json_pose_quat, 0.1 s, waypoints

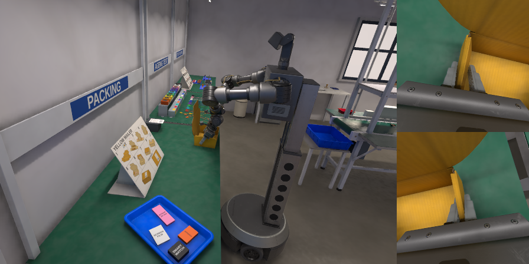R 515 -180 36, 47 3 -88, 6 -100 0, 8. L 498 44 38, 47 3 -88, 6 -100 0, 25. Base. Camera 254 1450 774, 17 -89 -42, -97 -23 8
{"right": {"position": [0.515, -0.180, 0.036], "rotation": [0.009, -0.969, -0.028, -0.244], "gripper": 0.008}, "left": {"position": [0.498, 0.044, 0.038], "rotation": [0.006, -0.970, -0.030, -0.242], "gripper": 0.025}, "base": [0.000, 0.000, 0.000]}

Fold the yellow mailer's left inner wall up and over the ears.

{"right": {"position": [0.516, -0.182, 0.036], "rotation": [0.008, -0.969, -0.027, -0.244], "gripper": 0.007}, "left": {"position": [0.498, 0.045, 0.038], "rotation": [0.008, -0.969, -0.030, -0.243], "gripper": 0.020}}
